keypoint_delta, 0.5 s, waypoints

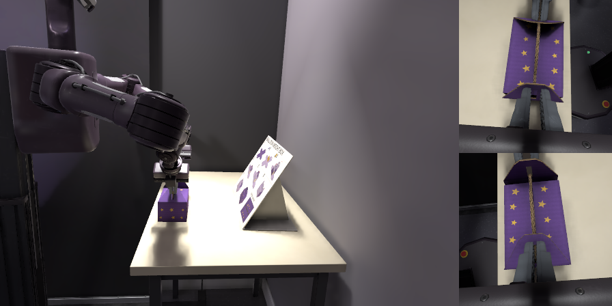R -179 358 975, -5 82 57, 100 0 9, 3. L -194 346 1116, 5 82 -57, -100 0 -9, 12. Base. Camera 471, 1 22 98, 100 -5 0

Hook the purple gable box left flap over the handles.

R500501500505499501496499501 L501502490504499499495499499 B500500500
